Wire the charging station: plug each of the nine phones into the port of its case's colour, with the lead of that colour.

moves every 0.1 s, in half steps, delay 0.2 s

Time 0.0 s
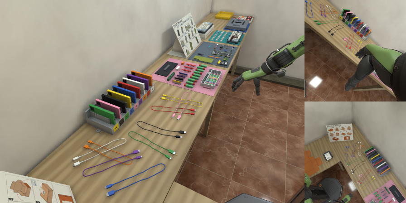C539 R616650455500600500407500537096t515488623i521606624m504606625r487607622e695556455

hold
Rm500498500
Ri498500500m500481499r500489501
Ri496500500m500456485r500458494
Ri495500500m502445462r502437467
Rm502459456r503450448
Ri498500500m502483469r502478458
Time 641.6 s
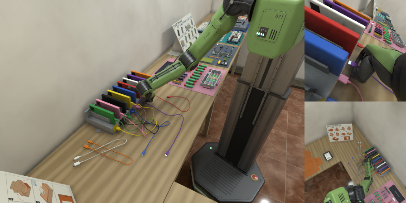C539 R482692483479598503544507589004t518533606i518559608m507545563r490543556e544622488

R497500502
R495500503
Rt501510495i502490495
R496500500t502512494i503488494
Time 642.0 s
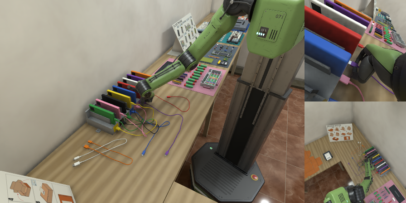C539 R481692484479598504544507589004t517533606i518559608m507545563r490543556e544622488

Rt502514493i503487492
Rt502515492i502485491
Rt502516491i500483489
Rt503517490
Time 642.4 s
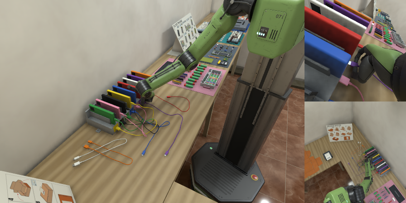C539 R481692484478598504545507589003t517534606i519559608m507545563r490543556e544622488

hold
hold
R497500499
R501500497
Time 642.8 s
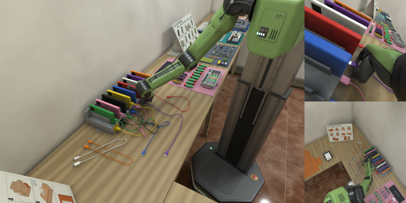C539 R481692484478598504544507589003t517534606i518559607m507545563r490543556e544622488

R503500498
R505500497
Rt502513493i503487493
R503496498t502509496i502491496m500500499r500501499
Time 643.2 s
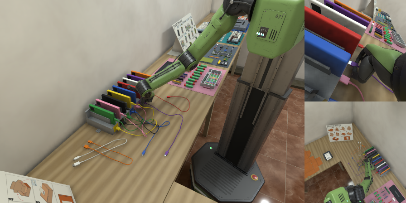C539 R481692484478598504544507589003t518534606i518558607m507545563r490543556e544622488

Rt501508496i501492496
R500496500
R497498502
R495500503
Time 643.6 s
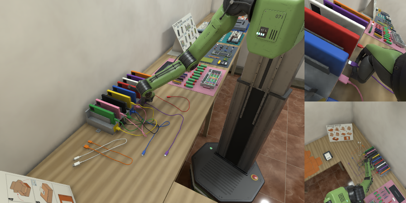C539 R482691483478598504544506589003t519533606i518559608m507545562r490544555e544623489

R495500503
Ri502490495m500500501r500499501
R494500501t501511495i502489494
R492500503t502512494i503487493
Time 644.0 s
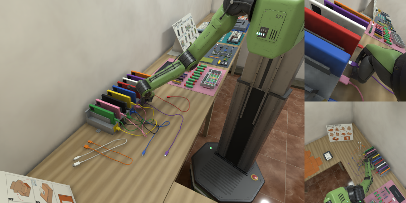C539 R481691484479598504544506589003t518533606i518559608m507545562r490544555e544622488

Rt502514493i503486492
Rt503516491i502484490
Rt504518490i500483488
Ri503483489
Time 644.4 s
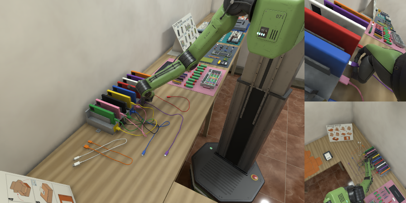C539 R481691484479598504544506589003t516534606i519558607m507545563r490543556e543622488

Ri503483490
hold
hold
hold
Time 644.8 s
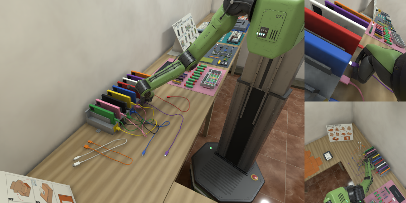C539 R481691484479598504544506589003t517534606i519558607m507545563r490543556e543622488

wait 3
R498502501
hold
R502502499
R503500498
R503502498
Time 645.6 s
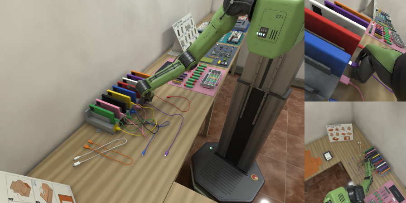C539 R481691484479598504544506589003t517534606i519558607m507545563r490543556e544622488

R504504500t503514493i502487493
R503506501t502509496i501491496m500500499r500501499
R501504502t502508496i500492496
R497502502
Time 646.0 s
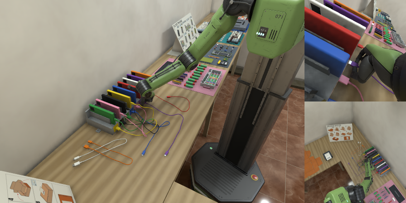C539 R482692484479598504544506589003t519533606i522558608m507545563r490543556e544623489

R495500503
R495500503
R495500503t501509496i501491495m500500501r500499501
R493500504t501511495i502489494
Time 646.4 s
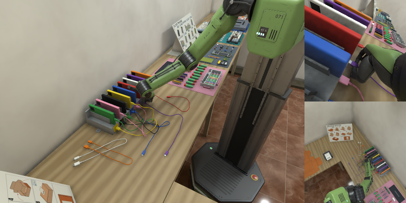C539 R481692484479598504544506589004t520533606i519559608m507545562r490544555e544622488

Rt501513494i502487493
Rt502514493i503486492
Rt502516491i502484490
Rt503518490i504483489
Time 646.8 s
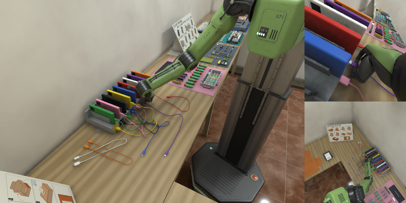C539 R481692484478598504544506589003t519533606i518559608m507545563r490543556e544622488

hold
hold
hold
hold
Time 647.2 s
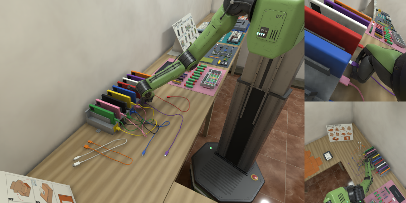C539 R481692484478598504544506589003t519534606i518558608m507545563r490543556e544622488

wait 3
R498500501
R500500500
R502500499
R501498494
R499494491
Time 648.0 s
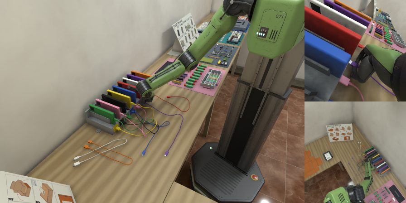C539 R481692484478598504544506589003t520534606i518558607m507545563r490543556e544622489

R496494490t501514493i503487492
R495494496t500509496i502491495m500500499r500501499
R494498499t499507497i501492496
R494498501500500500500
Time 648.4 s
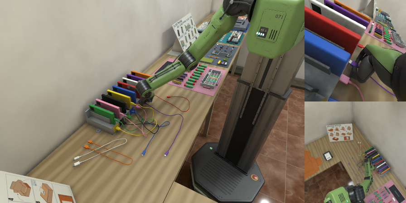C539 R481691483479598503544507589003t520534606i518558608m507545563r490543556e544622488

R495500503t501509496i502491495
R493500504t501510495i502489494m500500501r500499501
Rt502512494i503487492
R492500503t502514493i503485491
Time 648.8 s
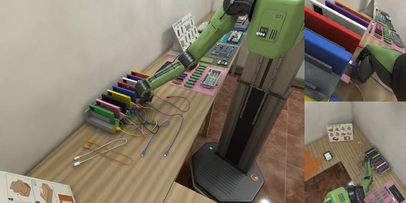C539 R481691483479598503544507589003t519534606i518559608m507545562r490544555e543622488

Rt503515492i503484490
Rt502517491i501482489
Rt503517491i503483489
hold
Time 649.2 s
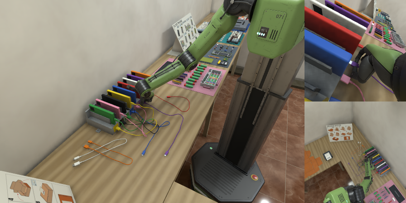C539 R480691483479598503545507589003t518534606i518559607m507545563r490543556e543622488

Ri504483490
hold
R494500501
R496500500
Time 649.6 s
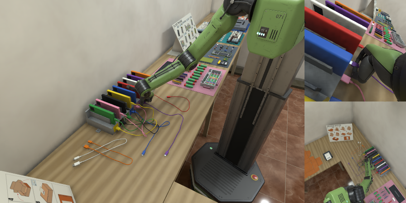C539 R480691483479598503544507589003t518534606i518558607m507545563r490543556e543622488

R497500499
R499500498
R501502497
R503506501
R505510504
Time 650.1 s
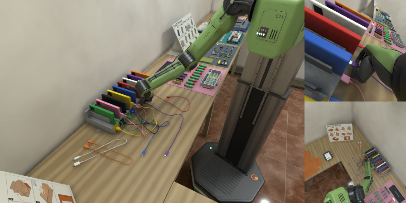C539 R481691483479598503544507589003t519534606i518558607m507545563r490543556e543622488

R505510504t502514493i503487493
R502508503t501509496i502491496m500500499r500501499
R498504504t500508497i501492496
R495502503
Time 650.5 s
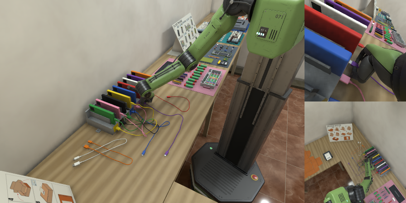C539 R481693483479598503544507589003t519533606i518558608m507545563r490543556e544622488

R495500503
R493500504t502509496i502489494m500500501r500499501
Rt502511495i502488493
R492500503t503513493i503486491
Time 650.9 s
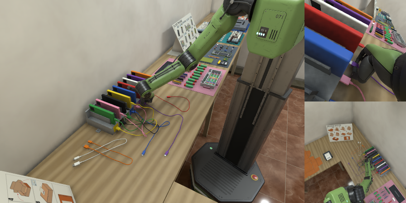C539 R481693484479598503544507589003t518533606i518559608m507545562r490544555e543622488

Rt503515492i503485490
Rt503517491i504484489
Ri503483489
Ri503483490
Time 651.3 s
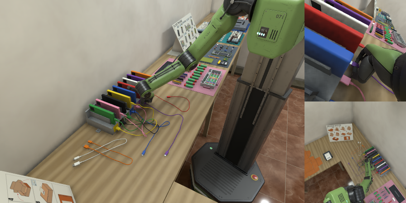C539 R481693484479598503544507589003t518534606i519559607m507545563r490543556e543622488

hold
hold
R490500504t504521488i504480487
R489500505500502500500t504522487i505479486
R487500506t505523486
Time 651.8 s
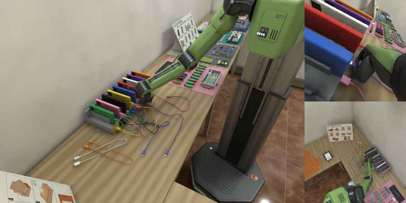C539 R481693484479598503544507589003t517534606i518558607m507545563r490543556e543622488

R485500507
hold
hold
R485500507
hold
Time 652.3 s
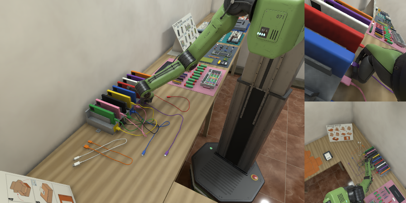C539 R481693484479598504545506589003t517534606i518558607m507545563r490543556e543622487

hold
R483500506500502500500
R479500508
R477500509500504500500t504523486i505478486
R474500511
R472500512
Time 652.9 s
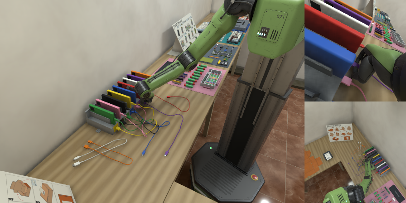C539 R480693485479598505547506588002t515534606i518558607m507545563r490543556e542621486

R472502512498502501500
R483502506
R486498504
R487498506
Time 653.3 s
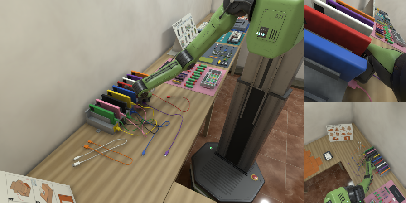C539 R477693486479598505548506587002t515534606i518558607m507545563r490543556e539620485

R485500507
R485500507
R485500507
hold
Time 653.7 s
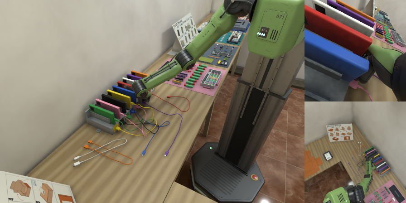C539 R477693486479598505548506587002t514534606i518558607m507545563r490543556e539619485

Rt506523484
hold
hold
hold
hold
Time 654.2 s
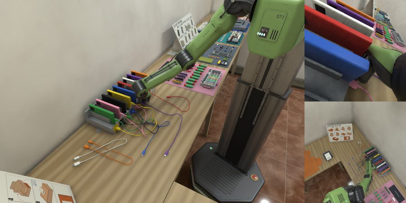C539 R477693486479598505548506587002t514534606i518558607m507545563r490543556e539619485

hold
hold
hold
hold
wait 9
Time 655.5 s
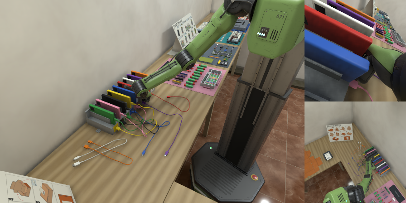C539 R477693486479598505548506587002t514534606i518558607m507545563r490543556e539619485

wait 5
R487500506
R490500504
R494500501
R496500500
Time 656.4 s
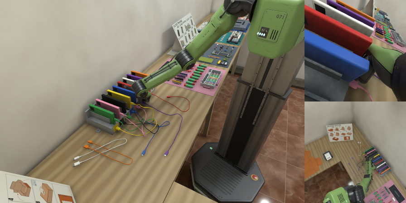C539 R477693486479598505548506587002t514534606i518558607m507545563r490543556e539619485

hold
Rt507523483i505479486
hold
hold
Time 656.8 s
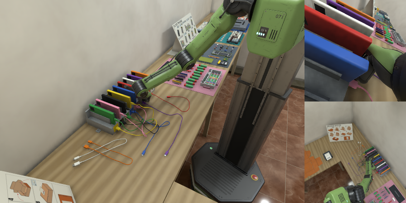C539 R477693486479598505548506587002t514534606i518558607m507545563r490543556e539620485

hold
hold
hold
R496500500500500500500t505521488i505479487
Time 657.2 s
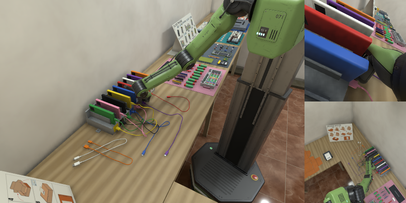C539 R477693486479598505548506587000t516537603i519557607m507545563r490543556e539619485

R497500502t504519490i505478485
Rt503516492i504481487
Rt503517491
Rt503517489i504481487
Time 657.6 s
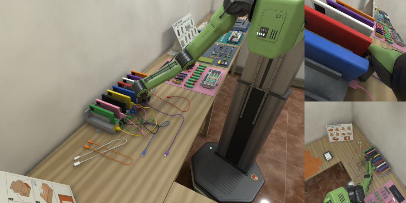C539 R477693486479598505548506587000t517543602i519551606m507545563r490543556e539620485

Rt504518488
Rt504518487i505480485
Rt504519487
R494500499499500503500t504516489i504482487
